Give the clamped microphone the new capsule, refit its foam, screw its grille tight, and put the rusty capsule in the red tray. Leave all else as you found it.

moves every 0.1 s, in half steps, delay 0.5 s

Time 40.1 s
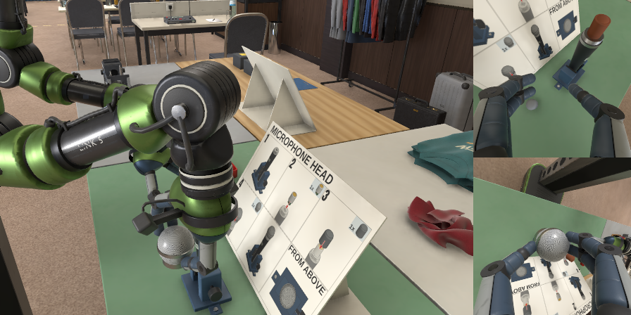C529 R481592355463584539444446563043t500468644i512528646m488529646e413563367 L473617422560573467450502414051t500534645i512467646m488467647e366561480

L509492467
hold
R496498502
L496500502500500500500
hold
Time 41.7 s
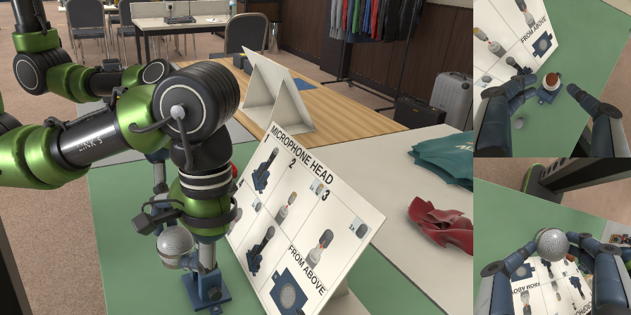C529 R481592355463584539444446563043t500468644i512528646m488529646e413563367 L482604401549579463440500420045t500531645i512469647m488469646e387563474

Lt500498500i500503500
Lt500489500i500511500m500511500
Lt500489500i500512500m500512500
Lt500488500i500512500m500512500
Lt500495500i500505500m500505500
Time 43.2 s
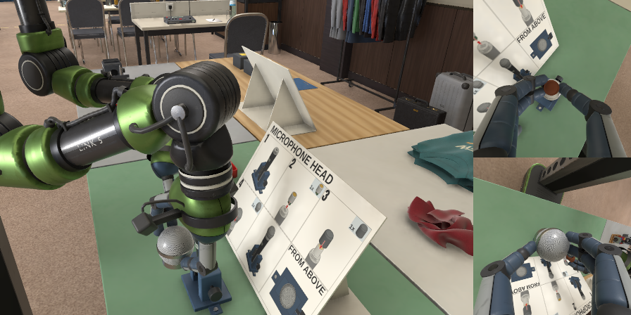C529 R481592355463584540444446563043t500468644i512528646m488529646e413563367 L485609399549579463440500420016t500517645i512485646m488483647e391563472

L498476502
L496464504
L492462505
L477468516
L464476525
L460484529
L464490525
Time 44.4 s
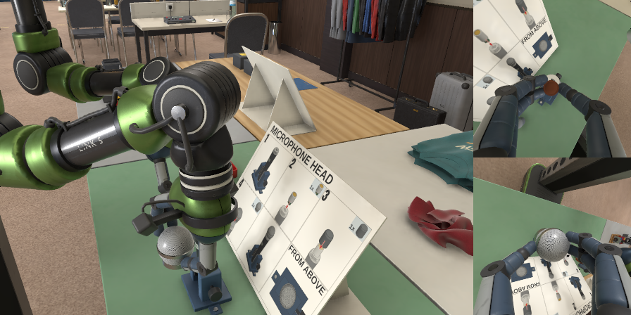C529 R481592355463584540444446563043t500468644i512528646m488529646e413563367 L481602402549579463440500420016t500517645i512485646m488483647e386563474

hold
hold
L498504520500496500500
L499510540500490500500
L498520572500482500500
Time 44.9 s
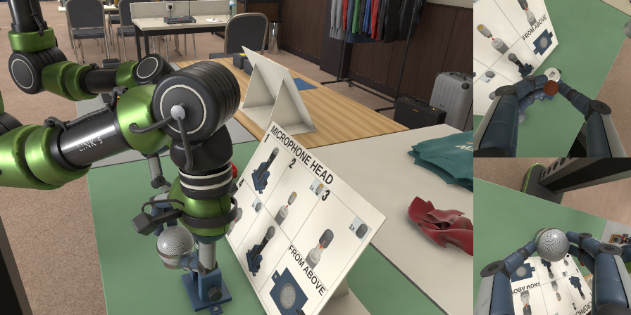C529 R481592355463584540444446563043t500468644i512528646m488529646e413563367 L478601404549579463440500420016t500517645i512485646m488483647e383563476

L498526596500474498500
L499532616500468498500
L498534626500466498500
L498536630500464498500
L500536630500464498500
L502536631502464498500
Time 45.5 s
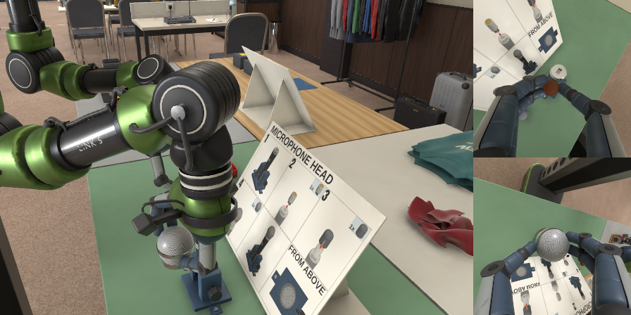C529 R481592355463584540444446563043t500468644i512528646m488529646e413563367 L478603409551579465443500417016t500517645i512485646m488483647e380563477

L502536631502464498500
L502536631502464498500
L500538628502464498500
L500536628502464496500
L500538630502464498500t500493498m500508497
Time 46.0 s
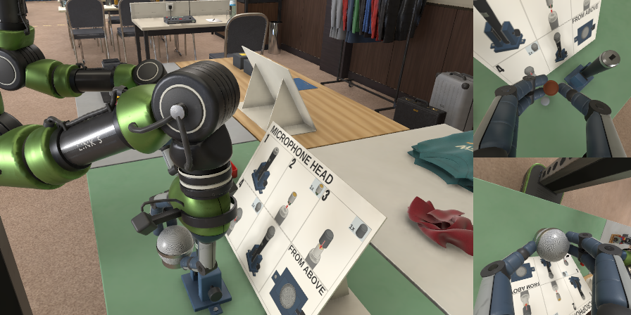C529 R481592356463584540444446563043t500468644i512528646m488529646e413563367 L479610436558578478465500406016t500517645i512485646m488483647e367562478

L500536630500462498500
L502536631500462498500
L502536631502464498500
L504536631502464498500
L504536631502464498500
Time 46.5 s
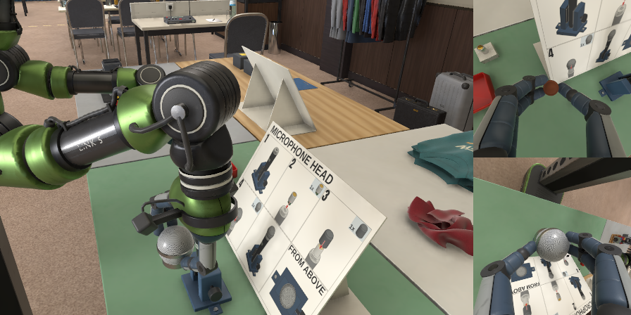C529 R481592355463584540444446563043t500468644i512528646m488529646e413563367 L480618464563577494490500401015t500517645i512485646m488483647e363561472

L502536631502464498500
L502534627502464498500
L503532619502466498500
L502526596500472500500
L500518570500480500500
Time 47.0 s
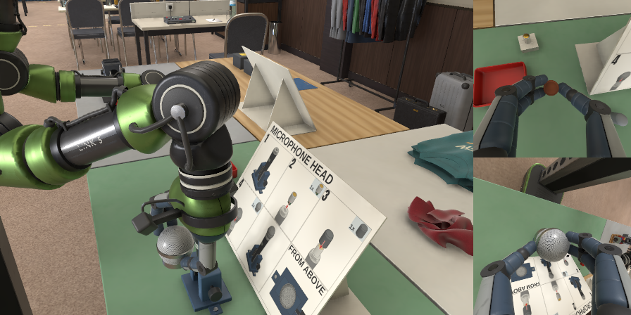C529 R481592355463584540444446563043t500468644i512528646m488529646e413563367 L481626492564576510516500401015t500517645i512485646m488483646e368562467

L499510540
hold
L500500506502498500500
L498498500
hold
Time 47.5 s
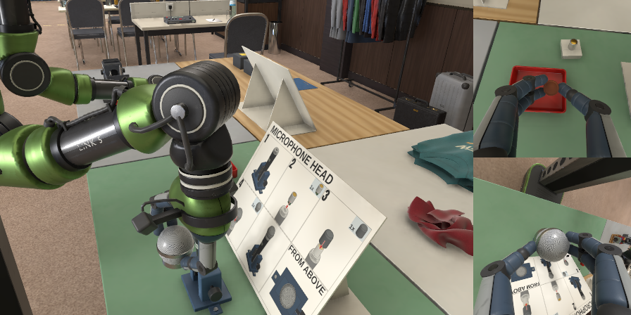C529 R481592356463584539444446563043t500468644i512528646m488529646e413563367 L482633518560575526539500408015t500517645i512485646m488483646e377563470

hold
hold
L498512502
L496526502
L496546504
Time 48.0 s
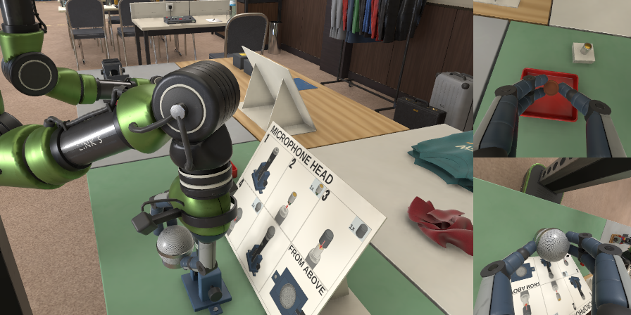C529 R481592356463584539444446563043t500468644i512528646m488529646e413563367 L482635523559576529544500410015t500517645i512485646m488483646e379563471

L496554504500498500500
L496554504
L496546502
L496536502
L496530500t500495499i500504499m500506498
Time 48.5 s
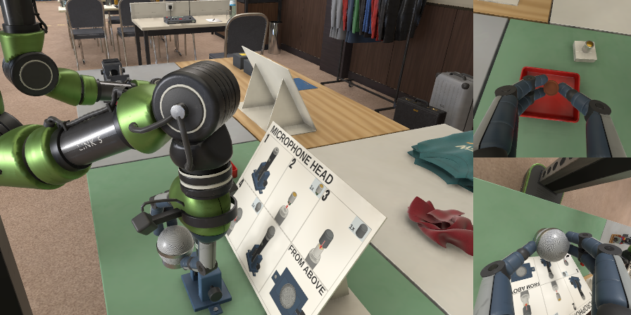C529 R481592356463584539444446563043t500468644i512528646m488529646e413563367 L482638523559576529544500410015t500517645i512485646m488483646e380563471

L496520500t500498499i500501499m500502499
Lt500501500i500499500m500499500
Lt500502500i500498500m500498500
Lt500503500i500496500m500497500
Lt500504500i500495500m500496500
